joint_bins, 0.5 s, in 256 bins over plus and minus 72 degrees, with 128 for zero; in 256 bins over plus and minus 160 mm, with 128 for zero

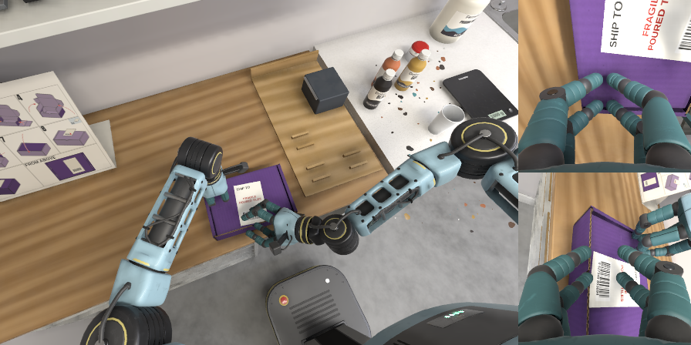R joints 78 11 -111 110 8 -48 125, 409 170 998, 51 67 -54, 76 -7 65, 28, tips 18 -22 131, 19 22 131, -19 22 131, -19 -23 131. L joints 67 45 -73 88 73 -89 37, 527 228 985, 4 -1 -100, -100 8 -4, 3, tips 19 10 131, 19 -10 131, -19 -9 131, -19 10 131. Torso joints 796. Base. Camera 282 208 1638, 36 -15 -92, -37 -93 1

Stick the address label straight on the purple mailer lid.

128 128 128 127 129 129 128 65 128 128 128 128 128 128 128 128 128 128 129 127 128 128 128 128 128 128 128 10 128 128 128 128 128 128 128 128 128 128 128 128 128 128 128 128
